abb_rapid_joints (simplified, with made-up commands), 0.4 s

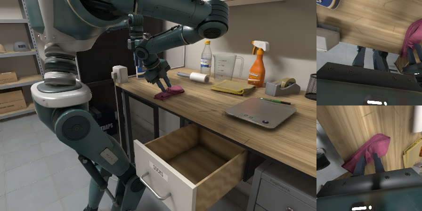R joints 75 31 -116 128 28 -84 24, 363 -98 841, 51 -1 -86, 86 -4 51, 25. L joints 73 36 -85 123 -104 93 -93, 342 96 926, 1 0 -100, 1 -100 0, 24. Torso joints 420. Base. Camera -185 -761 1105, 56 74 -38, 79 -61 -3
T_ROB_R: MoveAbsJ [75.2,31.3,-115.9,128.4,28.2,-83.7,23.6], v10, fine, tool0;
T_ROB_R: g_MoveTo 25.1;
T_ROB_L: MoveAbsJ [73.3,35.8,-84.9,123.3,-104.3,93.3,-92.8], v10, fine, tool0;
T_ROB_L: g_MoveTo 24.0;
Set_torso [419.6];
Set_base [0.0,0.0,0.0];

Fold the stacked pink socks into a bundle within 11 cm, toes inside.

T_ROB_R: MoveAbsJ [74.8,30.1,-117.2,134.2,27.2,-89.4,27.9], v100, fine, tool0;
T_ROB_L: MoveAbsJ [73.3,35.7,-84.9,123.2,-104.3,93.3,-92.8], v10, fine, tool0;
Set_base [0.1,-0.1,0.0];
